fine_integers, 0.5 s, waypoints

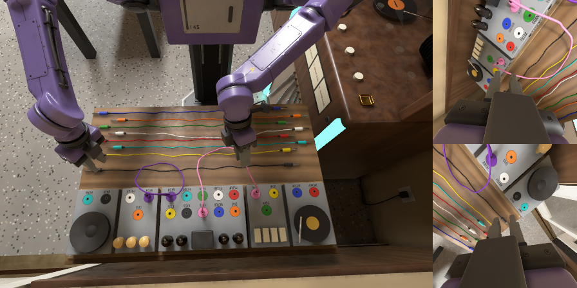R 605 -335 193, 19 -6 -98, 87 -46 20, 22. L 602 80 193, 45 17 -88, -81 -32 -48, 22. Base. Camera 798 -11 802, -37 2 -93, 3 100 2
60472,-33471,19313,25485,15467,2001,2213,60179,7976,19291,-22330,15196,-4036,2204,0,0,0

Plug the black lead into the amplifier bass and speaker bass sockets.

57498,-40860,11231,19405,17526,-5377,2213,57164,23296,12801,-18580,16366,5293,2204,6,0,-2
